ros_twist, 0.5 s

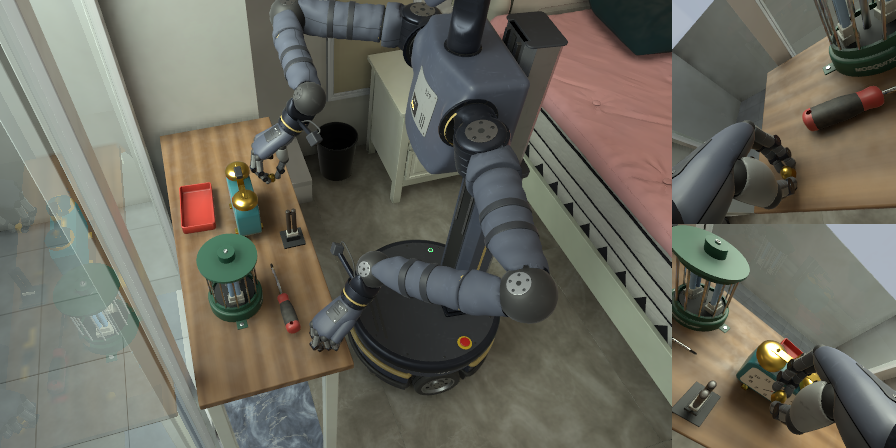R 482 14 157, 0 -1 -100, 99 12 0, 10, tips 16 34 124, 24 59 125, 6 59 125, -9 41 60, -21 41 54. L 413 395 15, 0 0 -100, -90 -43 0, 10, tips 15 -34 125, 24 -58 125, 6 -60 126, -10 -41 59, -21 -40 54. Base. Camera 517 990 1124, -13 -63 -77, -98 18 1

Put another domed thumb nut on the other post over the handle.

right_twist: {linear: {x: 0.072, y: -0.060, z: 0.062}, angular: {x: 0.01, y: 0.01, z: 0.68}}
right_gripper: {position: 0.000}
right_thumb: {thumb_x: 0.000, thumb_y: 0.000, thumb_z: 0.000}
right_index: {index_x: 0.000, index_y: 0.000, index_z: 0.000}
right_middle: {middle_x: 0.000, middle_y: 0.000, middle_z: 0.000}
right_ring: {ring_x: 0.000, ring_y: 0.000, ring_z: 0.000}
right_little: {little_x: 0.000, little_y: 0.000, little_z: 0.000}
left_twist: {linear: {x: 0.000, y: 0.000, z: 0.000}, angular: {x: 0.00, y: 0.00, z: 0.00}}
left_gripper: {position: 0.000}
left_thumb: {thumb_x: 0.000, thumb_y: 0.000, thumb_z: 0.000}
left_index: {index_x: 0.000, index_y: 0.000, index_z: 0.000}
left_middle: {middle_x: 0.000, middle_y: 0.000, middle_z: 0.000}
left_ring: {ring_x: 0.000, ring_y: 0.000, ring_z: 0.000}
left_little: {little_x: 0.000, little_y: 0.000, little_z: 0.000}
cmd_vel: {linear: {x: 0.000, y: 0.000}, angular: {z: 0.000}}
